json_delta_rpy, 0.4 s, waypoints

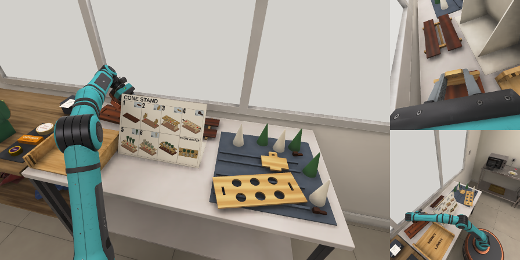R 868 222 115, -8 -74 -67, -99 12 -1, 37. Camera -16 -319 700, 77 18 -61, 24 -97 1

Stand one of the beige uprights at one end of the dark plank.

{"arm": {"position": {"x": 0.5, "y": -1.1, "z": -14.1}, "rotation": {"roll": 0.0, "pitch": 0.1, "yaw": 0.0}, "grip": 0.22}}
